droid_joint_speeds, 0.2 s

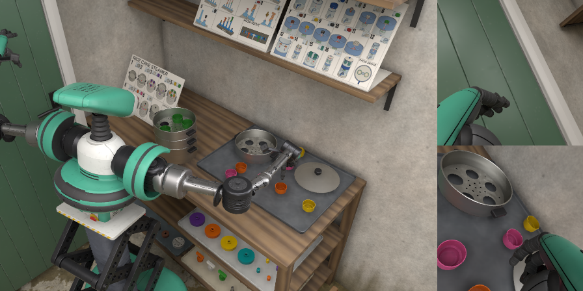R joints 103 86 -98 80 107 -54 -27, 520 -525 915, -3 1 -100, 96 28 -3, 41, tips 15 8 125, 15 85 125, 7 44 74, -10 40 66, -21 39 60. L joints 127 108 -17 125 82 -107 36, 149 471 1383, 72 30 -62, -44 -49 -75, 96, tips 15 12 123, 21 -106 124, 4 -106 125, -13 -107 122, -28 -104 102. Torso joints 217. Base. Camera -699 -896 2052, 68 38 -63, 49 -87 0

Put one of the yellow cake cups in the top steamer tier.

[-0.26, -0.05, 0.02, -0.71, 0.58, -0.04, -0.98, 0.57, 0.000, 0.000, 0.000, 0.000, 0.000, 0.000, 0.000, 0.000, 0.000, 0.000, 0.000, 0.000, 0.000, 0.000, 0.000, 0.00, 0.00, -0.01, 0.00, 0.00, 0.00, 0.00, 0.00, 0.000, 0.000, 0.000, 0.000, 0.000, 0.000, 0.000, 0.000, 0.000, 0.000, 0.000, 0.000, 0.000, 0.000, 0.000, 0.000, 0.000, 0.000, 0.00]
